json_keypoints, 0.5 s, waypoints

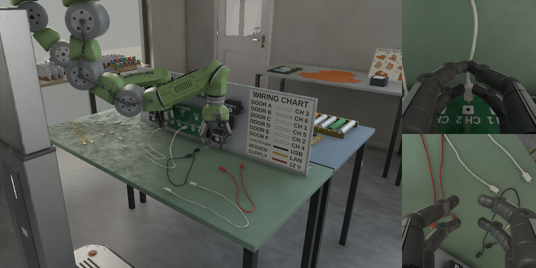R 350 -506 187, 0 1 -100, -72 69 0, 24, tips 18 -20 147, 18 20 146, -18 20 146, -18 -20 147. L 561 -11 79, 1 0 -100, 1 100 0, 0, tips 19 3 146, 18 -6 147, -18 -12 145, -18 11 145. Base. Camera -519 -1181 665, 71 60 -37, 65 -76 0
{"right": {"points": [349.8, -506.2, 306.6, 365.6, -520.8, 186.5, 334.2, -490.4, 186.6], "thumb": [18.3, -20.0, 146.6], "index": [18.4, 19.6, 146.4], "middle": [-18.4, 20.1, 146.5], "ring": [-18.4, -20.2, 146.6]}, "left": {"points": [559.4, -11.0, 198.6, 561.0, -0.9, 78.6, 560.9, -20.9, 78.5], "thumb": [19.0, 2.9, 146.1], "index": [18.4, -6.0, 147.0], "middle": [-18.4, -11.9, 145.4], "ring": [-18.4, 11.2, 145.1]}, "base": [0.0, 0.0, 0.000]}

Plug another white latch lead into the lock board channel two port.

{"right": {"points": [349.5, -506.2, 306.6, 365.5, -520.9, 186.6, 333.9, -490.3, 186.7], "index": [18.4, 20.2, 146.0], "middle": [-18.4, 20.3, 146.4], "ring": [-18.4, -20.3, 146.5]}, "left": {"points": [571.4, -9.8, 201.0, 575.4, 0.1, 81.1, 574.4, -19.9, 81.1], "thumb": [18.7, -30.0, 121.4], "index": [18.4, 41.1, 106.5], "middle": [-18.4, 31.8, 112.7], "ring": [-18.4, -32.0, 112.6]}, "base": [-0.1, 0.0, 0.000]}
